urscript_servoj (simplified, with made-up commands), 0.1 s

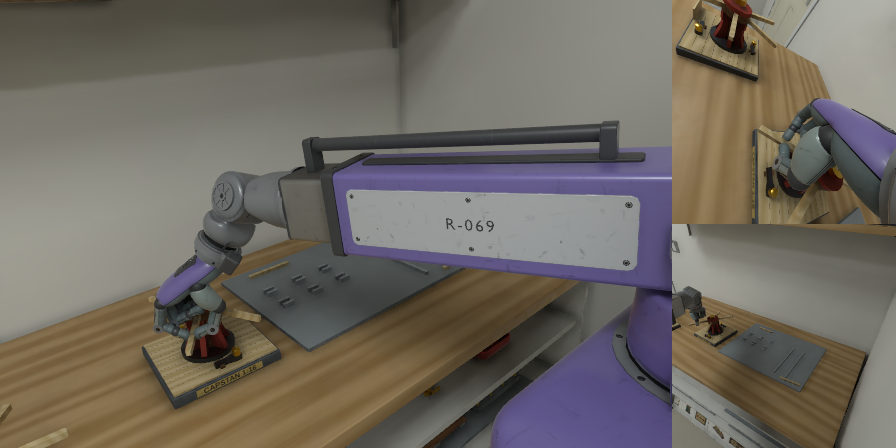R joints -20 85 49 23 -58 -43, 589 270 92, -3 -5 -100, 56 83 -6, 0, tips 17 38 103, 19 57 103, 7 32 71, -8 28 65, -17 31 57. Torso joints 698. Base. Camera -27 439 498, 76 -54 -37, -60 -79 -7
servoj([-0.3441, 1.4773, 0.049, 0.3947, -1.0199, -0.7592])
rq_move(255)
set_thumb([0.017, 0.038, 0.103])
set_index([0.019, 0.057, 0.103])
set_middle([0.007, 0.032, 0.071])
set_ring([-0.008, 0.028, 0.065])
set_little([-0.017, 0.031, 0.057])
set_torso([0.698])
set_base([0.000, 0.000, 0.0000])

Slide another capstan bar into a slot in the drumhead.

servoj([-0.3395, 1.4777, 0.051, 0.3966, -1.0222, -0.7638])
set_thumb([0.019, 0.041, 0.102])
set_index([0.020, 0.053, 0.102])
set_middle([0.007, 0.032, 0.072])
set_ring([-0.008, 0.029, 0.064])
set_little([-0.017, 0.031, 0.058])
